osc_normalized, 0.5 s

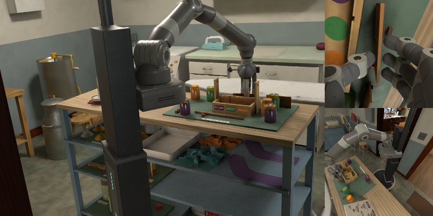R 701 274 74, 8 8 -99, 70 70 11, 11, tips 0 -18 176, 30 16 178, 0 16 178, -30 16 178. Base. Camera -437 -1302 645, 35 88 -31, 92 -40 -8

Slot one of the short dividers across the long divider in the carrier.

[0.000, 0.000, 0.000, 0.000, 0.000, 0.000, 1.00, 0.000, 0.005, 0.001, 0.000, -0.021, -0.001, 0.000, -0.038, 0.001, 0.000, -0.021, -0.001, 0.000, 0.000, 0.000]
